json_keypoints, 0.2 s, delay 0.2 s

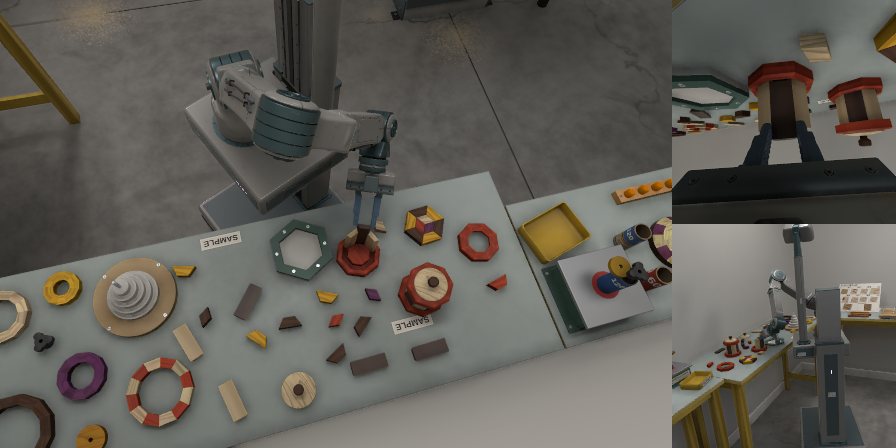R 5 420 99, 59 58 -56, -69 72 1, 31. Base. Camera 364 645 1097, -28 -24 -93, -77 63 6
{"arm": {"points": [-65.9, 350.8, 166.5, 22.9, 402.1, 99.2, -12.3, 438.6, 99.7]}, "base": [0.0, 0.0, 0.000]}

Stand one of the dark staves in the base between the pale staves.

{"arm": {"points": [-61.2, 355.0, 148.0, 21.6, 409.4, 77.7, -4.7, 436.7, 78.1]}}
